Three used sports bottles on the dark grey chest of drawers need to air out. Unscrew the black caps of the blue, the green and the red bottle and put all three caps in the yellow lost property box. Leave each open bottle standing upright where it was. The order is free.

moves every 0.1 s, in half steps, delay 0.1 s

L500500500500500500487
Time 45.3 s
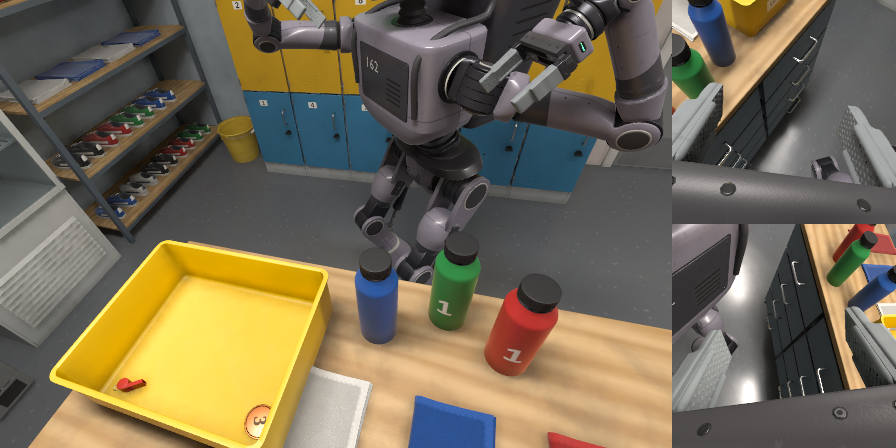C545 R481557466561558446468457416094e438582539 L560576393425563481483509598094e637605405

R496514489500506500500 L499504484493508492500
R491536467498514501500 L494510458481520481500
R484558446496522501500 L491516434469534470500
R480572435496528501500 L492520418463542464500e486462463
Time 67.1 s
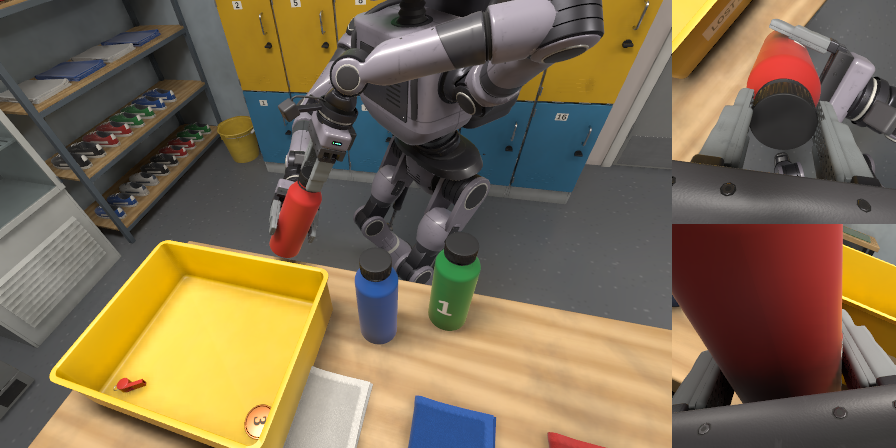C545 R461633375497514401411455496074e465630502 L475606385456590496461485591048e569543376

L503500501551400502500e500502500
L503500501551398502500e499502498
L503498501551398502500e501498502
L503498503550400505500e503498501
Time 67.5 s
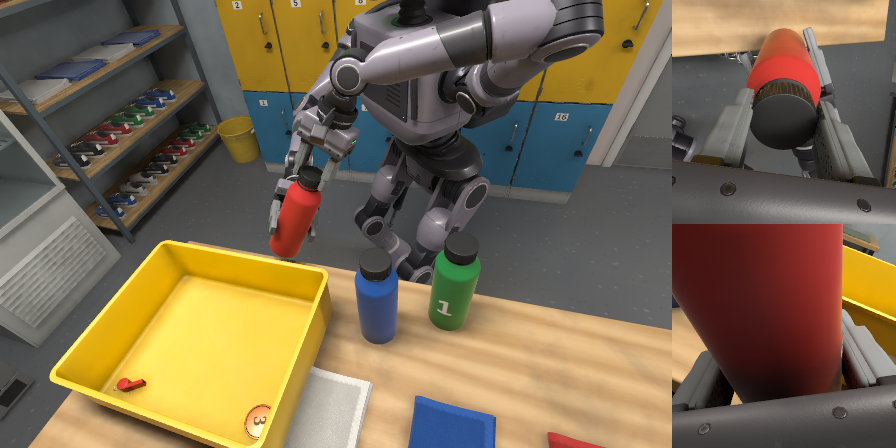C545 R461633375498514401410456496074e465631502 L475606385456590496414459531048e569543377

L503496503550400505500e504500499
L503496501552400504500e503498501
L503498501549406503500
L502498499530440501500
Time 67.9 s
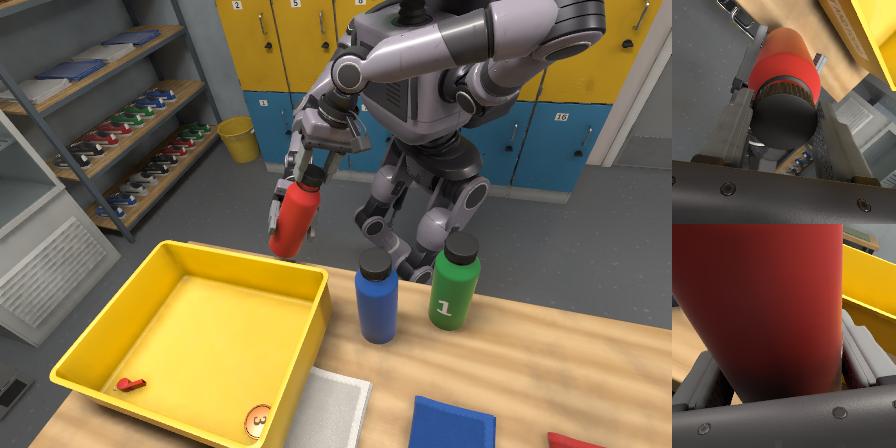C545 R461634375497514401410456496074e465631502 L475606385456590497421460453048e570542378

L501498502511478501500
L500500500
hold
L502498499
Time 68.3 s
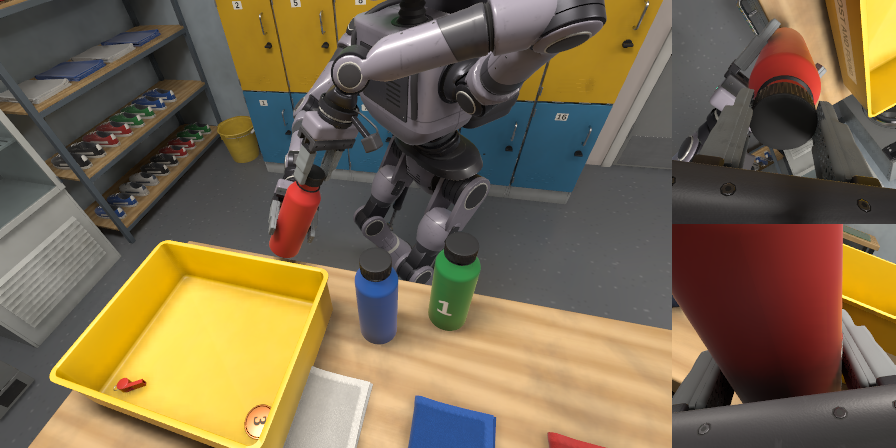C545 R461634375497514401410456496074e465630502 L475605385456590497426462444048e570541378

L508486499
L517474494497504503500
L530472477489512510500e554522486
L545478458480520517500e580544474
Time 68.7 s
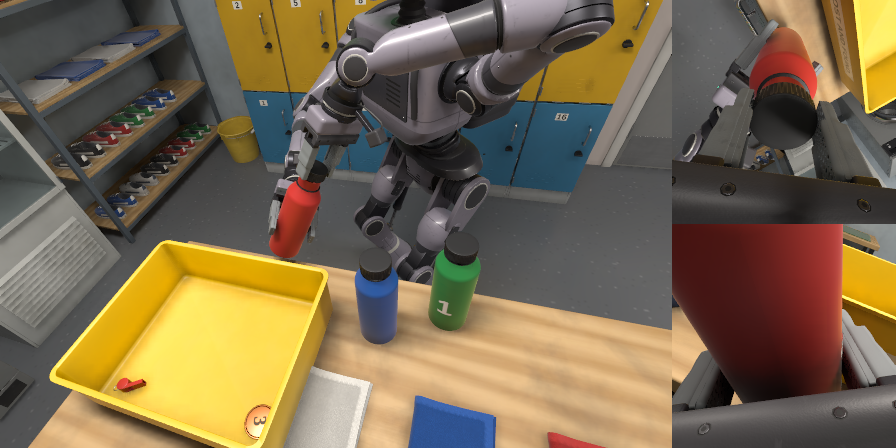C545 R461634375497514401410456496074e465630502 L479601383453588495426458448048e576542377

L556488435470528525500e604576463
L561496423463532529500e615616460
L545502439470526523500
L522504463481516513500
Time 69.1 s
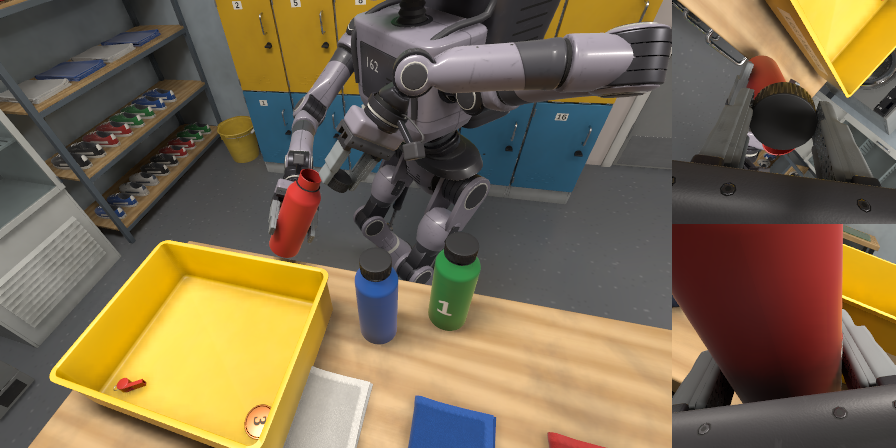C545 R461634375497514401410456496074e464631502 L490599369436576489428436475048e597563370

L508504479485508505500
L508504480487508504500
L510502478489508506500
L510502478489508506500
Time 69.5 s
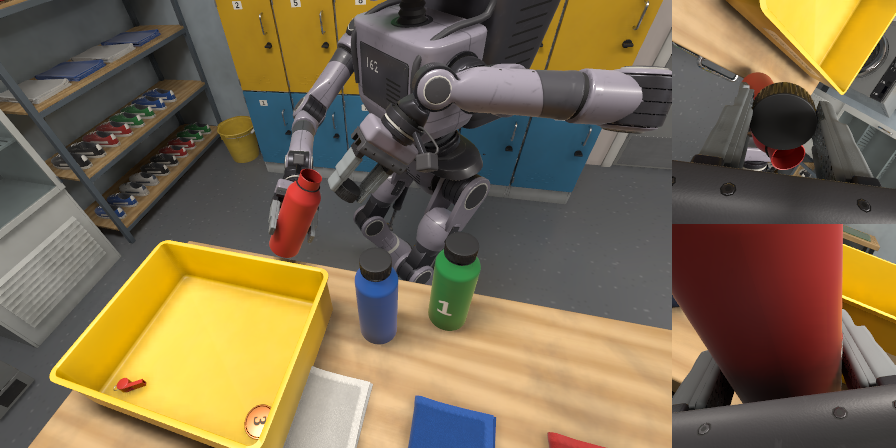C545 R461634375497514401410456496074e465631502 L492600365432572487429431486048e600573368

L508502480489508506500e501584483
R500500500 L509504482489508506500e477636474
R500502500501500497500 L500510475487508504500e446654478
R500502500501500491500 L472522461477514499500e438604485
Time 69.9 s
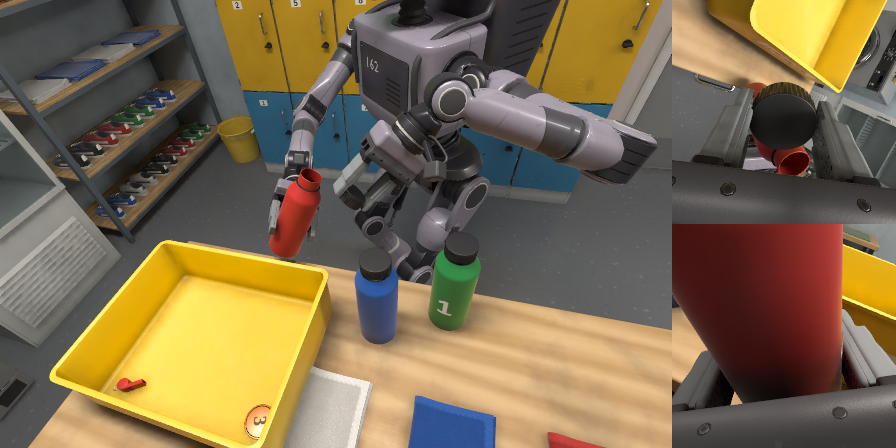C545 R461634375498515401410457496074e465630502 L493601360428568485432427497048e595599363

R500500500499500485500 L442532452469520496500e430556487
R500500500500500481500 L420540451467522490500e410550488
R502500499501500478500 L405546456468522487500e394544491
R500500500503500476500 L398546458470522485500e394530497
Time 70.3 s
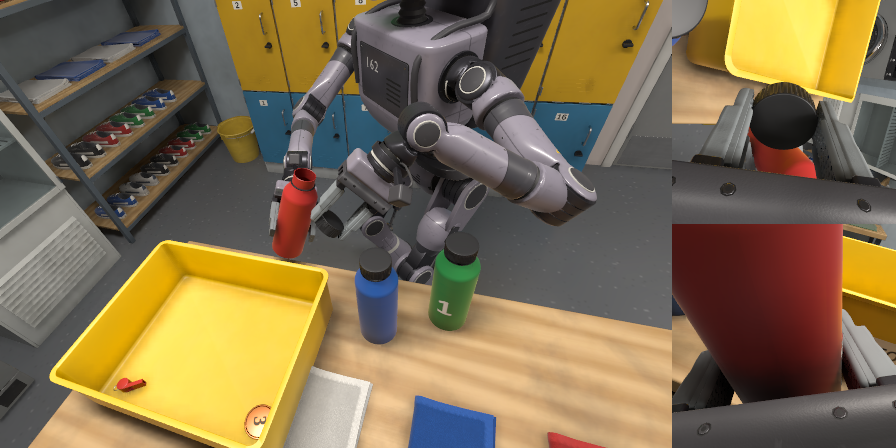C545 R461634375499515401405469496074e464630502 L477609350430568481429434524048e577610361

R500500500503500476500 L397546456470522485500
R500502500501500477500 L396548454470522485500
R502504499501500477500 L398550452472522484500
R500500500501500477500 L398548454472522484500
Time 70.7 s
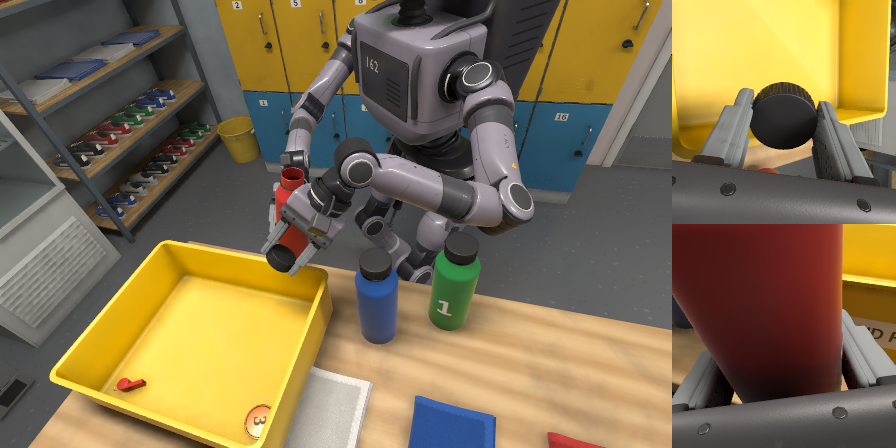C545 R461634375502516401401486495074e463628501 L455619341434572478429450549048e554613363

R502498499501500478500e491488499 L401550455472522484500
R500500500503500482500 L409560454476520485500
R500500500503500489500 L422572456481514487500
L441588461489508491500
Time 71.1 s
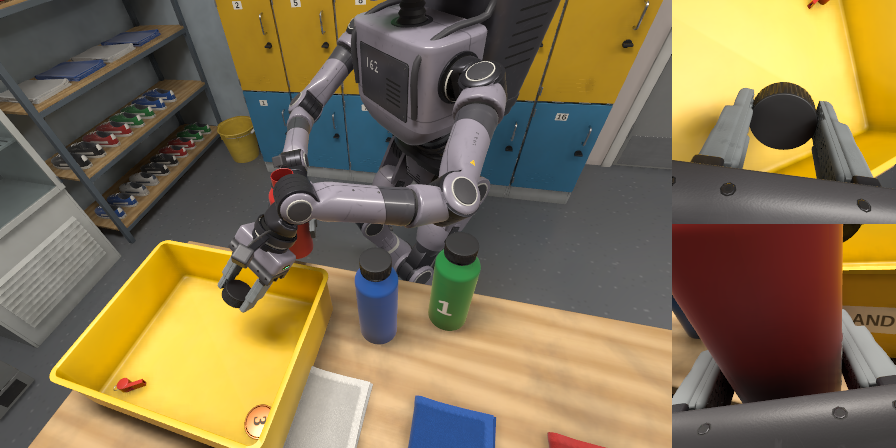C545 R462634375504518402400499495074e462626501 L436631332439576475433468567048e534610370

R500500500499500498500 L458598468494502494500
R500500500 L473596475497498497500
L484582482497498499500
L494560489
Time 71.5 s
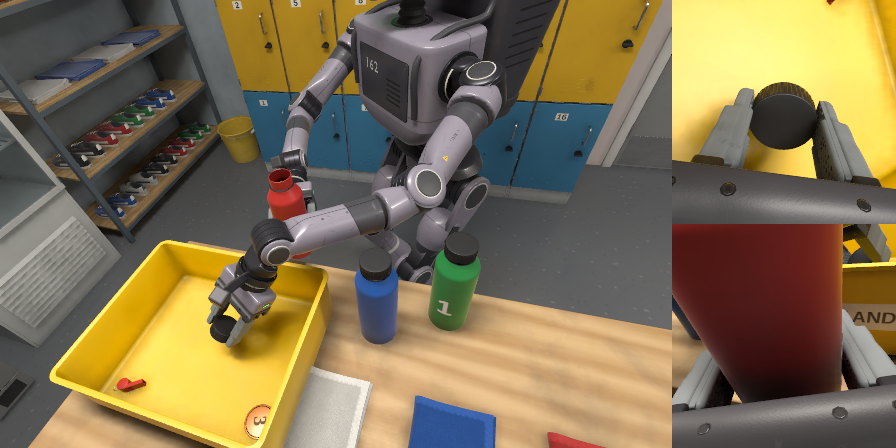C545 R462634375505517402400500495074e462626501 L428649327442577473433473569048e524611377

L501540496
L504520499
hold
hold
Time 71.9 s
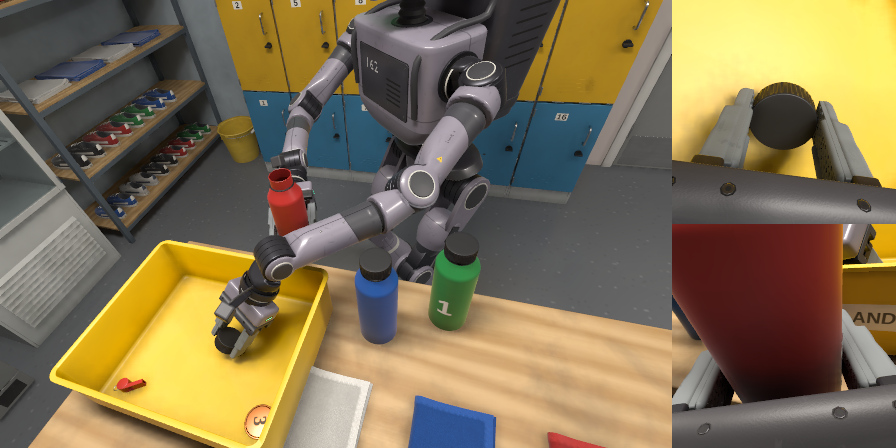C545 R462634375505517402400500495074e462626501 L428654327442576472432473568048e523612378

hold
L500502500500500500519
hold
hold
hold
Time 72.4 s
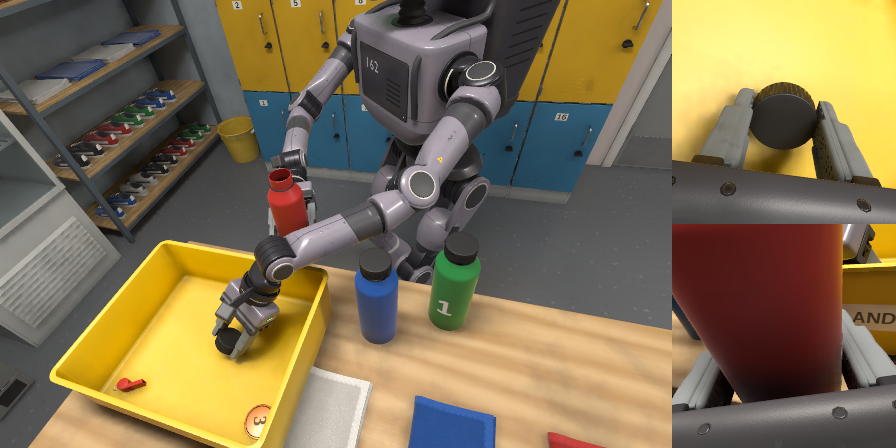C545 R462634375505517402400500495074e462626501 L429654326442576472432473568048e523612378

hold
hold
L500494500
L500472500
